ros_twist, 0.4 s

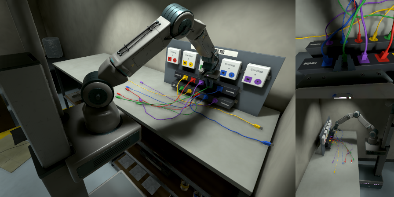R 736 -141 138, 42 2 -91, -4 100 0, 14. Base. Camera -162 -503 551, 60 62 -51, 72 -69 2

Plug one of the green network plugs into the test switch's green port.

twist: {linear: {x: -0.002, y: 0.001, z: -0.001}, angular: {x: 0.00, y: 0.00, z: 0.00}}
gripper: {position: 0.026}
cmd_vel: {linear: {x: 0.000, y: 0.000}, angular: {z: 0.002}}
